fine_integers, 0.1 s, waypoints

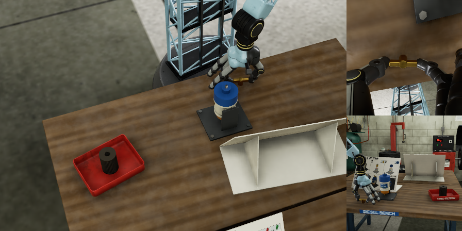R 530 -224 30, -1 -2 -100, -46 -89 2, 53, tips 0 -42 175, 30 109 169, 0 34 177, -30 110 169. Camera 1599 -1082 1571, -54 29 -79, 50 86 -3
52955,-22418,2969,30313,-7361,-122,5269,0,-4158,17543,3034,10914,16931,0,3440,17748,-3034,10973,16865

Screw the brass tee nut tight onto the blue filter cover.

52983,-22398,2980,30314,-7361,-121,3814,0,-837,16473,3034,10413,17209,0,-1392,15546,-3034,10173,17365
